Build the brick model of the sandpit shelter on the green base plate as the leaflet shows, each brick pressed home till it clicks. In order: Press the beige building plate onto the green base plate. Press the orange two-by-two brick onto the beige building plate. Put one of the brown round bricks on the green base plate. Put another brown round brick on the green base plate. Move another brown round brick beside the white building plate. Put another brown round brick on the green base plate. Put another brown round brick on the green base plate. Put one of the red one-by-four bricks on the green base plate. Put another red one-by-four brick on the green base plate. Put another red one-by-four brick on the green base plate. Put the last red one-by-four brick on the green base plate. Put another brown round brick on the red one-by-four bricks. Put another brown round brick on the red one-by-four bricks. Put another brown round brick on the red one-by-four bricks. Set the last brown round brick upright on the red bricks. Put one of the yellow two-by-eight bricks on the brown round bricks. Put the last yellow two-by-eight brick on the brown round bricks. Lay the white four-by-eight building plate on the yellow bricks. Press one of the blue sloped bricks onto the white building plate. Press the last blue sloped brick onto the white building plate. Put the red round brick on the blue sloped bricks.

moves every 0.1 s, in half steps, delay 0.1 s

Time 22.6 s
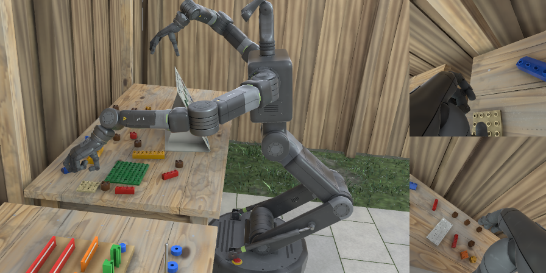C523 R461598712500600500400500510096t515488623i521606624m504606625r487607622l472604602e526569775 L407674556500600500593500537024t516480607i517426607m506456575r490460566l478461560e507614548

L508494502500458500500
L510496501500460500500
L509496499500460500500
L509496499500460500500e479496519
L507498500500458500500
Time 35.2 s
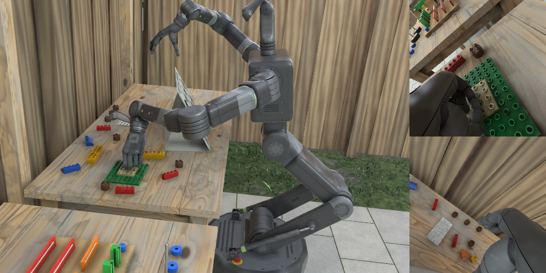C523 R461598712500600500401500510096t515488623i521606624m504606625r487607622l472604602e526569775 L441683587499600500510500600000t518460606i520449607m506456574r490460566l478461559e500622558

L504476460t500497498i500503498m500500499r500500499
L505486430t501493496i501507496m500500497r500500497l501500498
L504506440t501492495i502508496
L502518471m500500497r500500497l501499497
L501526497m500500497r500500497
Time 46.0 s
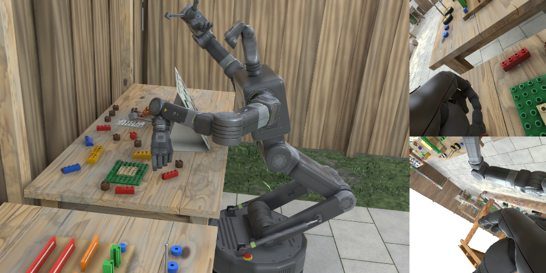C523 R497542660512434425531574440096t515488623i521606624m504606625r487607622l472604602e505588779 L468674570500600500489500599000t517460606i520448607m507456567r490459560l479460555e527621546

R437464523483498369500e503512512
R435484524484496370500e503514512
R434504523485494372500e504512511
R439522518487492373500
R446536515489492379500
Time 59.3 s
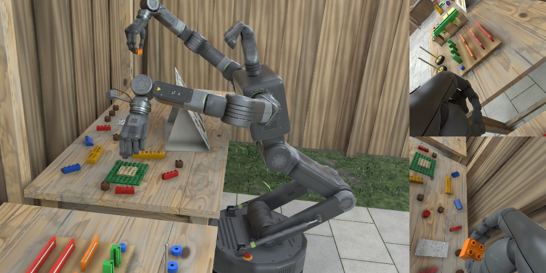C523 R427598724500600500447500415026t515524624i523565626m507566625r490542556l478541551e495594772 L453644529501600500518499598000t516460606i520448607m507456567r490459560l479460555e536606544

L617486521500520500500e606552463
L616490536499516498500e596556473
L614494539499514498500e588556483
L614496544499514498500
L615496548502512499500
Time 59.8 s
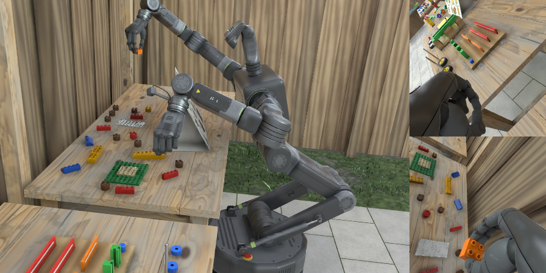C523 R427598724500600500447500415026t515524624i523565626m507566625r490542556l478541551e495594772 L479641532499600499535501594000t516460606i520448607m507456567r490459560l479460555e562617536

L599496546502510499500
L574496535
L555498526501504497500
Re501500497 L547498524501504497500e530508503
L546498522e534502503
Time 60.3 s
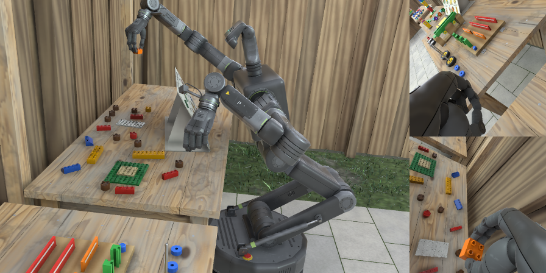C523 R427598724500600500447500415026t515524624i523565626m507566625r490542556l478541551e495594772 L501641541499600500542501591000t516460606i520448607m507456567r490459560l479460555e576629535

Re503496501 L552496525502504499500e544494507
Re503498501 L559496528500504500500e550496510
L549498524e544494511
L526498512e519498505
L508496505502502499500
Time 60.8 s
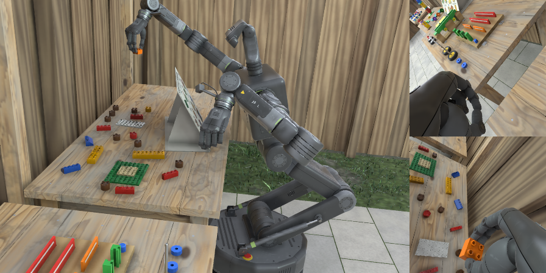C523 R428598724500600500447500415026t515524624i523565626m507566625r490542556l478541551e496593772 L513641547500600499544501590000t516460606i520448607m507456567r490459560l479460555e587629537

hold
L501498502
hold
B498505500
B496512500
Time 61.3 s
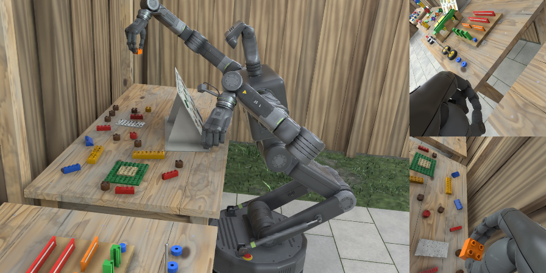C523 R427598724500600500447500415026t515524624i523565626m507566625r490542556l478541551e495593772 L514641547500600500545500589000t516460606i520448607m507456567r490459560l479460555e587629537

B493520500
B490528500
B487536499
Ri499487496m499489496r500501500 B484543499
B482550499
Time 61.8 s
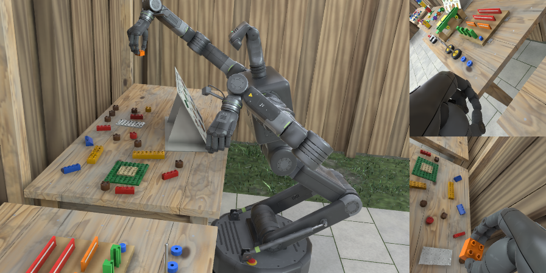C523 R432598714500600499447499415026t515524624i523565626m507566625r490542556l478541551e501593762 L518640537500600500545500589000t516460606i520448607m507456567r490459560l479460555e592629527

B480556500
B479560499
B477564499
B475567499
B475569499
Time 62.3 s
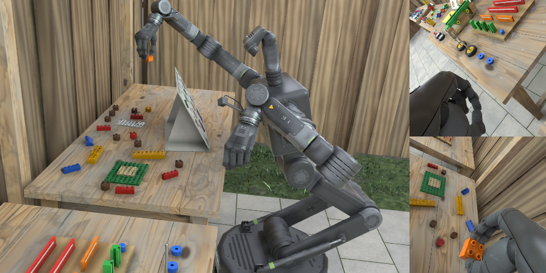C523 R446598687500600499446499416026t515524624i524565626m506566625r490543556l478541551e514593734 L531640510500600500546500589000t516460606i520448607m507456567r490459560l479460555e605629499

B474571499
B474572499
B474571499
B475570499
B477566499
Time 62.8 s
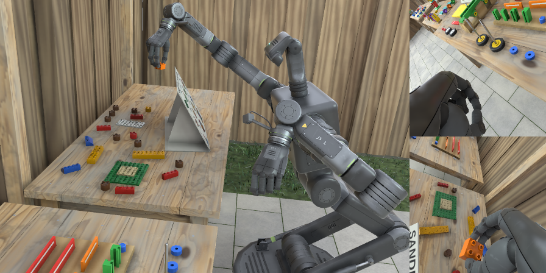C523 R462598652500600500446500416026t515524624i524565626m506566625r490543556l478541551e531593700 L547641475500600500546500589000t516460606i520448607m507456567r490459560l479460555e621629465

B478563499
B479559499
B480553499
B483547500
B485541500
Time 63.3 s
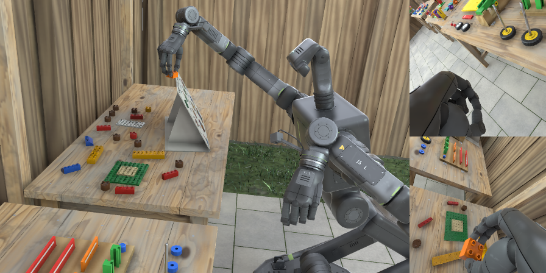C523 R477598622500600500446500416026t515524624i524565626m506566625r490543556l478541551e545593670 L561641445500600500546499589000t516460606i520448607m507456567r490459560l479460555e634629435

B488534500
B490526499
B494518499
B497510500
hold
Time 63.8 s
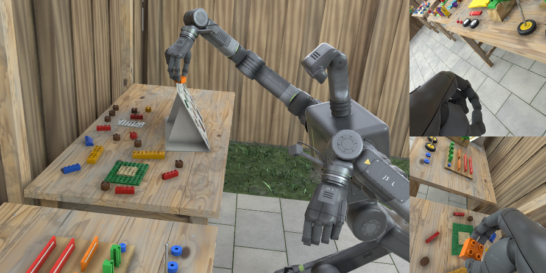C523 R484598607500600500446500416026t515524624i524565626m506566625r490543556l478541551e553593655 L568641429500600500546500589000t516460606i520448607m507456567r490459560l479460555e641629419

hold
hold
hold
hold
hold
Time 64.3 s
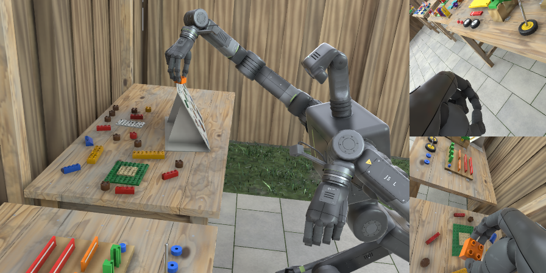C523 R484598607500600500446500416026t515524624i524565626m506566625r490543556l478541551e553593654 L568641429500600500546500589000t516460606i520448607m507456567r490459560l479460555e642629418

hold
hold
R493490497500506500500
R483484491500514500500
R471484482500524500500
R461492477500530500500
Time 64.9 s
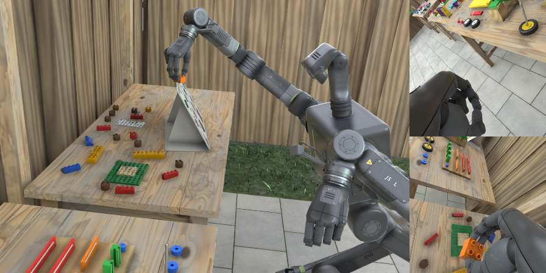C523 R483596606500600500442500418026t515524624i524565626m506566625r490543556l478541551e552592652 L568641429500600500546500589000t516460606i520448607m507456567r490459560l479460555e642629418

R451502473500536500500
R448510471501540502500
R447518469501540502500
R447524469500540500500
R445534470498540501500
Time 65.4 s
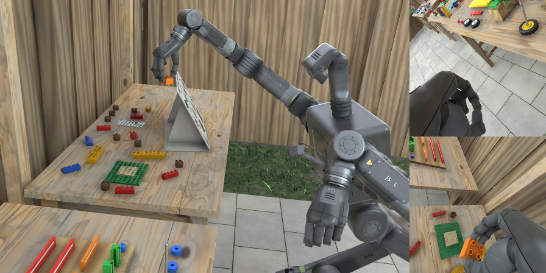C523 R471598599500600500421500438026t515524624i524565626m506566625r490543556l478541551e549590643 L568641429500600500546500589000t516460606i520448607m507456567r490459560l479460555e642629418

R446542472498542501500e481504465
R446552472501542502500e482504462
R448558471501540502500
R447574469501540502500
R448586471498540501500
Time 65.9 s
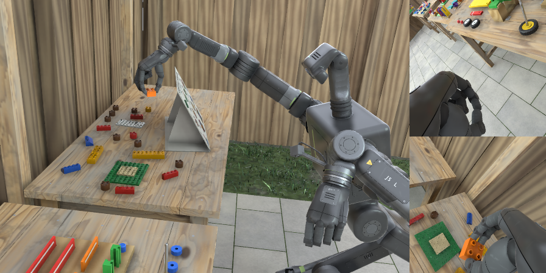C523 R458609591500600500405500468026t515524624i524565626m506566625r490543556l478541551e544591634 L568641429500600500546500589000t516460606i520448607m507456567r490459560l479460555e642629418

R451598473500536500500t504526492
R456604477500532500500e475538461
R464608482501528502500e476538468
R470608485499524503500e480542477
R478610487498518501500e481548483
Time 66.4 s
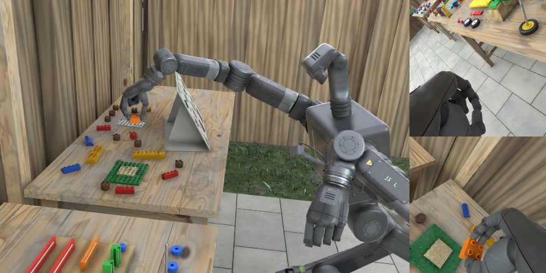C523 R446633585500600500400500497026t516524624i524565626m506566625r490543556l478541551e537599625 L568641429500600500546500589000t516460606i520448607m507456567r490459560l479460555e642629418

R483614491500514500500e482552485
R487614494500510500500e483552487
R490612494500508500500e488552488
R496600498
R499582498500504500500
